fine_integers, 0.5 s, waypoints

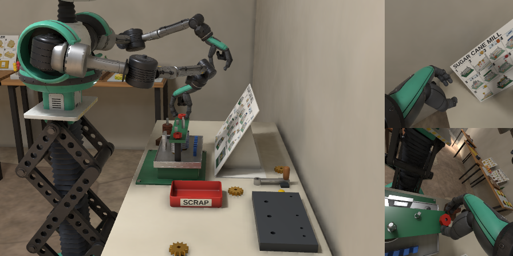R 408 126 183, -1 1 -100, -89 46 1, 40, tips 15 19 125, 23 74 126, 7 74 125, -10 40 66, -21 39 59. L 561 351 335, 0 0 -100, -100 1 0, 38, tips 16 -20 124, 24 -73 126, 6 -73 125, -10 -40 66, -22 -40 59. Base. Camera 538 -1519 692, -5 94 -33, 100 5 0
40815,12566,18306,16342,-26785,-170,4015,1496,1881,12455,2346,7394,12575,659,7398,12496,-996,4040,6574,-2108,3920,5931,56110,35063,33541,22035,-22334,-11,3788,1558,-2007,12417,2359,-7313,12554,617,-7277,12491,-969,-3987,6604,-2158,-3953,5907,0,0,0

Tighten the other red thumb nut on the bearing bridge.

40856,12454,18315,16570,-26639,-60,3801,1496,2098,12457,2345,7292,12576,659,7441,12484,-999,4038,6575,-2075,3921,5927,56078,34969,33586,22035,-22338,-11,3789,1546,-2018,12418,2357,-7318,12552,619,-7282,12487,-972,-3980,6604,-2138,-3955,5913,-6,11,5
